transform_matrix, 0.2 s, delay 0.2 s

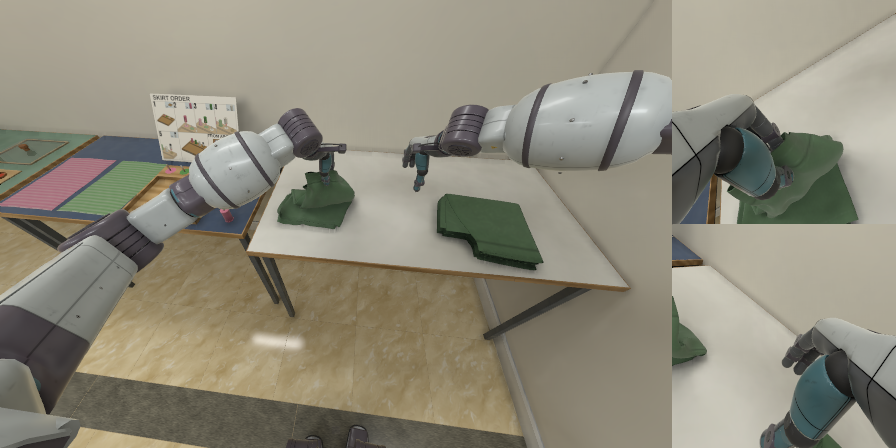R 818 -177 213, 9 2 -100, 98 18 9, 90, tips 21 3 153, 30 113 155, 6 113 155. L 798 104 183, 0 -7 -100, -100 4 -1, 0, tips 21 -50 152, 30 -70 155, 6 -68 154. Base. Camera 192 8 662, 65 7 -76, 11 -99 0
right matrix: -0.179 0.980 0.089 0.818 0.984 0.178 0.016 -0.177 0.000 0.091 -0.996 0.213; gripper: 0.090; thumb: 0.021 0.003 0.153; index: 0.030 0.113 0.155; middle: 0.006 0.113 0.155
left matrix: -0.037 -0.999 0.003 0.798 -0.997 0.037 -0.073 0.104 0.073 -0.006 -0.997 0.183; gripper: 0.000; thumb: 0.021 -0.050 0.152; index: 0.030 -0.070 0.155; middle: 0.006 -0.068 0.154
base: 0.000 0.000 0.000

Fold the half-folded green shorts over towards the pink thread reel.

right matrix: -0.181 0.980 0.088 0.818 0.983 0.181 0.014 -0.177 -0.002 0.089 -0.996 0.213; thumb: 0.022 0.003 0.153
left matrix: -0.037 -0.999 0.001 0.797 -0.997 0.037 -0.073 0.104 0.073 -0.004 -0.997 0.184; thumb: 0.025 -0.071 0.144; index: 0.029 -0.053 0.148; middle: 0.007 -0.062 0.150
base: 0.001 0.000 0.000
